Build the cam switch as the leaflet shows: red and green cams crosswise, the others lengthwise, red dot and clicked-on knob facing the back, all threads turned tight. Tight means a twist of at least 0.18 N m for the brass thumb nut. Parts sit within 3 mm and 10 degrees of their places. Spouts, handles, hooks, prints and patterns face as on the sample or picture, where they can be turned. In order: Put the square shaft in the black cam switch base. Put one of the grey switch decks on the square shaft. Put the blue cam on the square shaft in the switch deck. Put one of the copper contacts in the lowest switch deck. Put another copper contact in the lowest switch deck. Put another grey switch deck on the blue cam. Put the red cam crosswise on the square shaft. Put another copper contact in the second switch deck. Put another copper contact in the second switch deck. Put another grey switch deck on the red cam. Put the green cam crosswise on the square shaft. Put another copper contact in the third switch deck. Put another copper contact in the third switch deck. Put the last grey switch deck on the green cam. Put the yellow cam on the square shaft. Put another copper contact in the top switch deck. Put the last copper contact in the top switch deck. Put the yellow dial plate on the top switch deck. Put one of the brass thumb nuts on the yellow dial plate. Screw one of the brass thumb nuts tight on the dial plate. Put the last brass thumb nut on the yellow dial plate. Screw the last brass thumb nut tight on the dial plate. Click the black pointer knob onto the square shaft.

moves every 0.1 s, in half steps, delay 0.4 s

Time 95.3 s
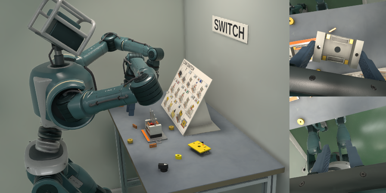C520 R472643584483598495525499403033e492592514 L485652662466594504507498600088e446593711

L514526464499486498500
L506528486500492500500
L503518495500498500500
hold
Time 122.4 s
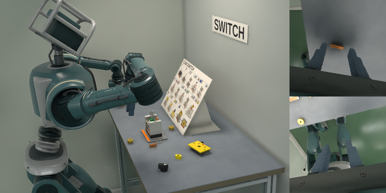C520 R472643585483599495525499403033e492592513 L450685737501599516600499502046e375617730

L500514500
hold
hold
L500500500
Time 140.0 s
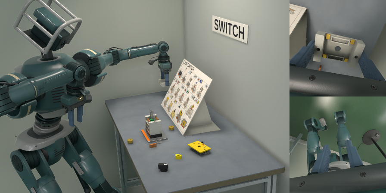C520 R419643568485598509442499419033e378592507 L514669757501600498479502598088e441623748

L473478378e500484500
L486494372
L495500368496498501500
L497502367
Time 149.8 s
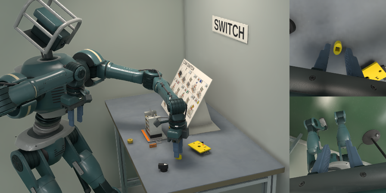C520 R419643568486598509442499419033e378592507 L519690580501600500543500590031e497630652

hold
hold
hold
L500500500500500500469
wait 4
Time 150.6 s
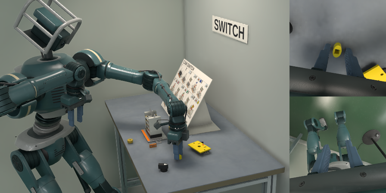C520 R419643568486598509442499419033e378592507 L520692580501600500543500590031e497631652

hold
L500498500
L500488500
L500472500
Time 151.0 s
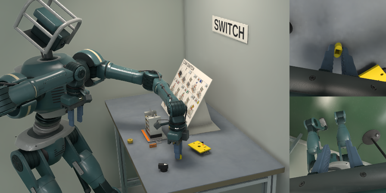C520 R419643568486598509442499419033e378592507 L520692580501600500543500590016e497631652

L497448505500502500500e509470508
L494428514500506500500
L484422536500516500500
L474426560501528502500
L467434583501538502500
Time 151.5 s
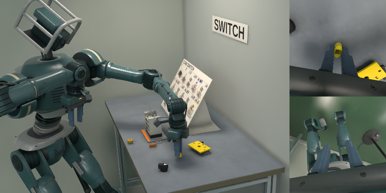C520 R419643568486598509442499419033e378592507 L519688581501600500543500590016e497630652

L460434596501544502500
L456436603502546499500e502468602
L454436604502546499500
L453444606502546501500
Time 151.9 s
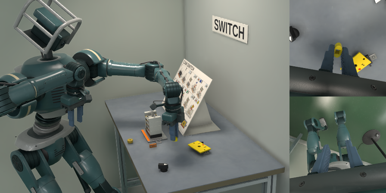C520 R419643568486598510442499419033e378592507 L515672590501600500556500583016e500622661

L454452608501548504500
L454466608501546502500
L458482601502540501500
L464498582502532501500
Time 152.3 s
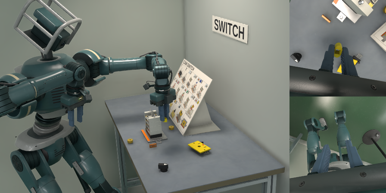C520 R419643568486598510442499419033e378593507 L506660611502600500579499561016e500617683

L475512556501524502500
L487524531501514502500
L494526514
L497518505
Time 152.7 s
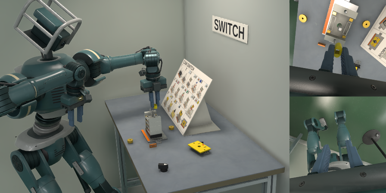C520 R419643568486598510442499419033e378593507 L497654632501600500594499534016e495615704

hold
hold
hold
L501502498499502498500
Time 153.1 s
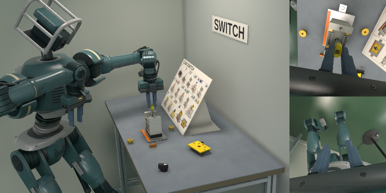C520 R419643568486598509442499419033e378593507 L494658638500600500597500526016e490616712

L501504496
L501506498499500498500
L500508500
L500510500
L500514500
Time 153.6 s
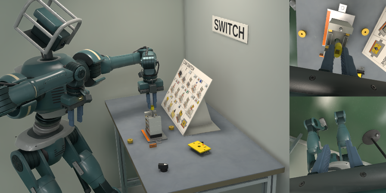C520 R419643568486599509442499419033e378593507 L494659638501600500597499525016e490616712

L500516500
L500520500
L500528500
L500536500
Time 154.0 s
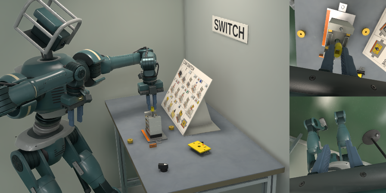C520 R419643568486599509442499418033e378593507 L494660638502600500597498526016e490616712

L500530500
L500518500
L500512500
L500510500
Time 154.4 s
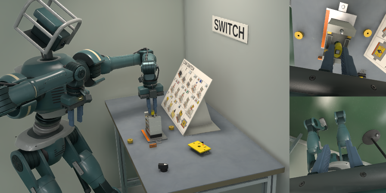C520 R419643568486599509442499418033e378593507 L494666638501600500597499526016e490618713

hold
hold
L500502500500500500510
L500502500500500500507
